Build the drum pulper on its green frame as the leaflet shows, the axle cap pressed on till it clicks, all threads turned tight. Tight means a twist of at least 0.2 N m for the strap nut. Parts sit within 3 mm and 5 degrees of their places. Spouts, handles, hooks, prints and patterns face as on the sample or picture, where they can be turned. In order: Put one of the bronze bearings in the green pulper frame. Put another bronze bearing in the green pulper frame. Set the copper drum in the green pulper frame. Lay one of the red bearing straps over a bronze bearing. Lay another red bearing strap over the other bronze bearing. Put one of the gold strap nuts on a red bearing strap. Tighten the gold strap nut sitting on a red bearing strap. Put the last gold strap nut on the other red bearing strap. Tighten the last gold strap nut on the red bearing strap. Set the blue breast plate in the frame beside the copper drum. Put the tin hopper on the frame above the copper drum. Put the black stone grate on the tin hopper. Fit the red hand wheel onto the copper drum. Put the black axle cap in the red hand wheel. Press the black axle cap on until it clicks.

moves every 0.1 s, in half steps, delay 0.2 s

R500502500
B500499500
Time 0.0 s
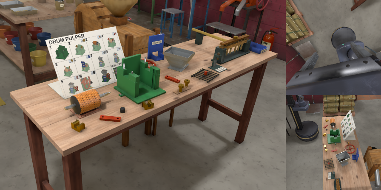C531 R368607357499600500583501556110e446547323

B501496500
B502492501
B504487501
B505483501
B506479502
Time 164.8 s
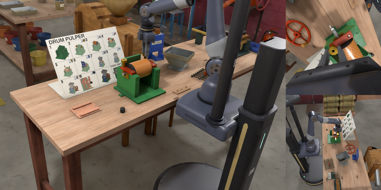C531 R516651607500600500537500407029e580551569

hold
R502502502500508500510
hold
hold
R500502500500502500500
hold
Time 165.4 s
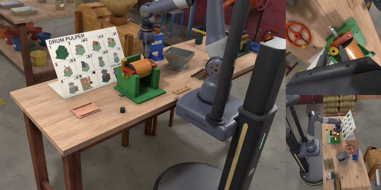C531 R516651608500600500534500406039e580551570

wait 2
R502488500500500500497
R502474502
R503456512
R507444527
R514444555500496500500
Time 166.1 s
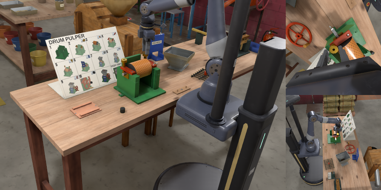C531 R517645609500600500534500406036e582550569

R518456579500494500500
R519468593500494500500
R522476596500492500500
R522482600500492500500
R522488598500492498500
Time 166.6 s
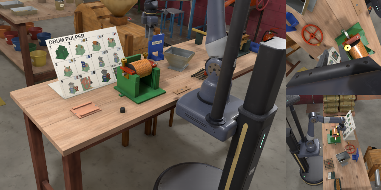C531 R521633630500600500538500408036e581551575

R522492598500490498500
R522494600500490500500
R522496602502492502500
R522498600502492500500
R522500598500490500500
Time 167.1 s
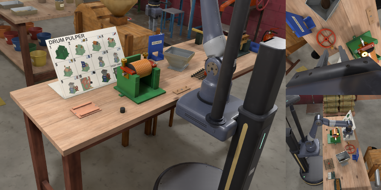C531 R526631654500600499545499411036e577556587

R522504600500490500500
R522508602502492500500
R522512600502492500500
R522522598500492500500
R519532591500494500500
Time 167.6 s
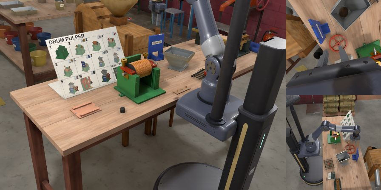C531 R531631682500600500553500415036e574568606

R515544571
R511548545502498500500
R506540523
R503526508
R500514500
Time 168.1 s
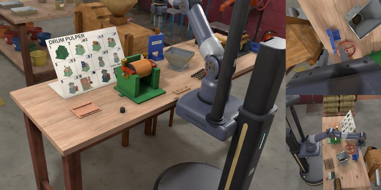C531 R535642701500600500556499417036e571588625

hold
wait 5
R500500498
hold
hold
hold
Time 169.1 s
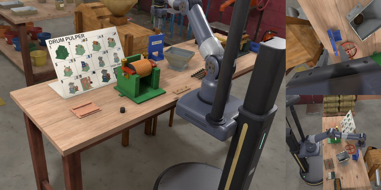C531 R535643701500600500556500417036e571588624

R502510500
R502522500500500502500
R502534502
R502542502
R502544502
R502538500
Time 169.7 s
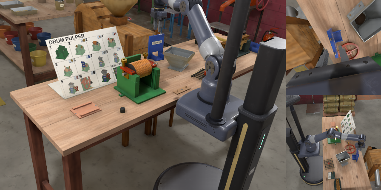C531 R535649701500600500556500417036e571588625

R502536500
R500530500
R500524498
R500514498
hold
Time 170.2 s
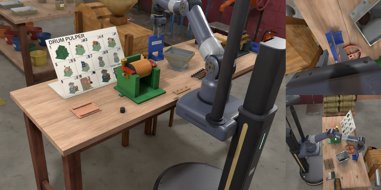C531 R536659702500600500556500417036e571589625

hold
R500500500500502500464
hold
hold
hold
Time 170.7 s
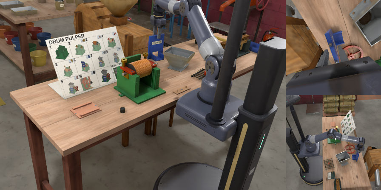C531 R535659702500600500555500417029e571589626

hold
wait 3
R502488498
R502472496
R499440488
R498418478
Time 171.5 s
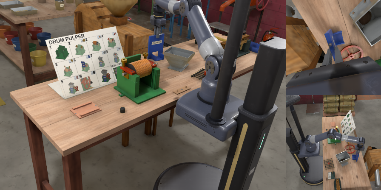C531 R536659701500600500555500417012e571589625

R494400460502498502500
R493400446
R492406437500498500500
R493416432
R491420427500496500500
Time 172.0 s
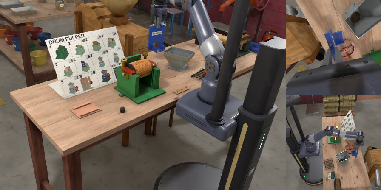C531 R534639694499600500556501417012e573578617

R490422423
R488428417500496500500
R489432415
R487436409500496500500
R489444409
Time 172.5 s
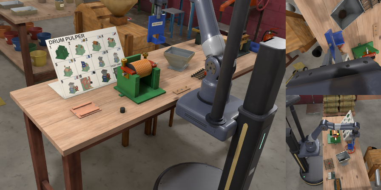C531 R532619674499600500559500419012e576564601

R486450405500496500500
R486456405
R486462403500498500500
R486468397500496500500
R486476397
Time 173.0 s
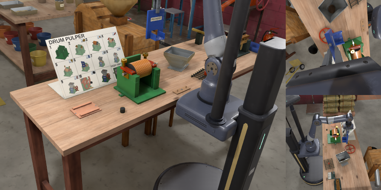C531 R528604646500600500561501421012e583552579

R486484397500496500500
R485492395
R485500395498496500500
R486508399
R484516397500496500500
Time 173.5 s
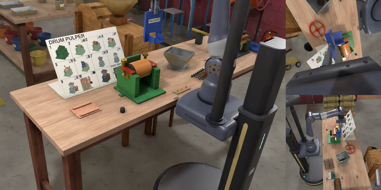C531 R524600620500600501563501423012e590548566

R484526401
R484536403
R487544413498498498500
R488552421
R490556441500498500500
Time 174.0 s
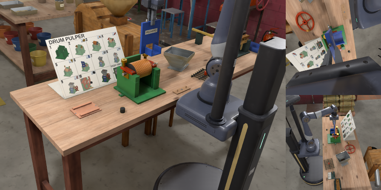C531 R520607593499600501565501424012e598547558

R494554460
R498540480
R499526494
R500510500
hold
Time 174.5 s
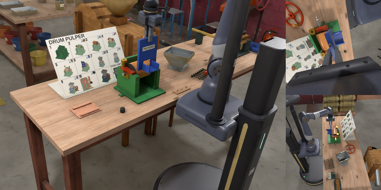C531 R518622578499600501566501425012e599546556

hold
hold
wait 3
R504500502
R504504502498500500500
R504508502
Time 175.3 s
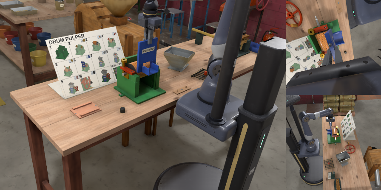C531 R518624578500600500566501425012e598546556

R504512502
R504512502
R502510500
R500506500
R502502500
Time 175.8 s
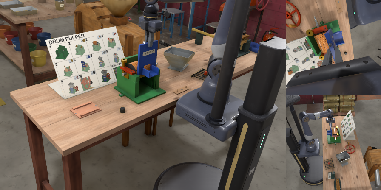C531 R518628578499600500566500425012e597547557

hold
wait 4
R502496502
hold
hold
hold
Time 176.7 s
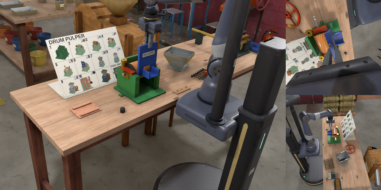C531 R518629578499600500566500425012e597547557

R502502500
R502510500
R502522500
R502530500
R502538500
R500540500
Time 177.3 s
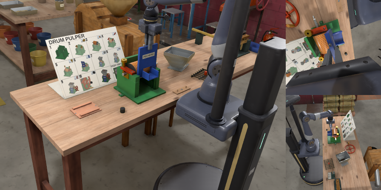C531 R518632578499600500566500425012e597547557

R500544500
R500544500
R502542500
R502542500
R502538500
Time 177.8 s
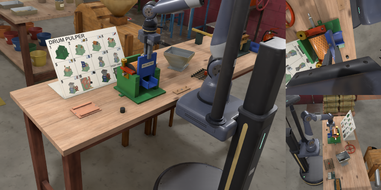C531 R518644578499600500566500425012e591547558

R502534500
R500522500
R500514500
hold
R502498500
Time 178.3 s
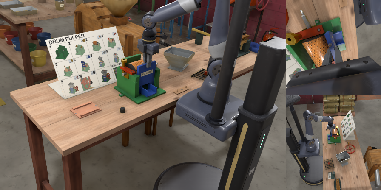C531 R518655578499600500566500425012e586548560

hold
hold
R500504500500500502510
hold
hold
hold
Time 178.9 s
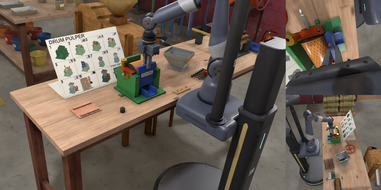C531 R518656578499600500566501425021e585548560

R502502500
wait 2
R502490500
R502476500500500500504
R502462500
R502454504
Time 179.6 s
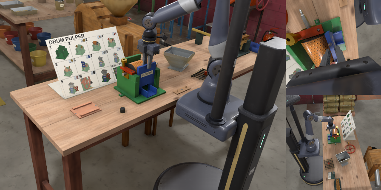C531 R518653578499600500566501425025e587548560

R507446511500502500500
R517444524498504500500
R531452549498510498500
R543466572500516498500
R551480583500522500500
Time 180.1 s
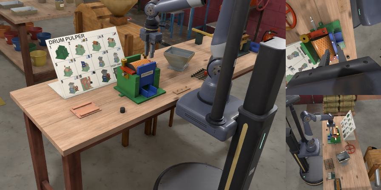C531 R522639584499600499563500423026e595547558

R555488589500528500500
R553496591502532498500
R553500589502536498500
R555504591502536498500
R553506589500536498500
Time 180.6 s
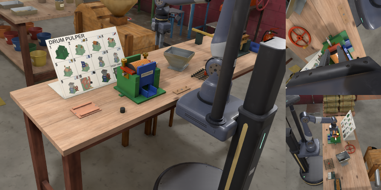C531 R536636608499600499541500409026e598547559

R553508589500536500500
R556510593502536500500
R553512591502536498500
R551514589502536498500
R553514589502536498500
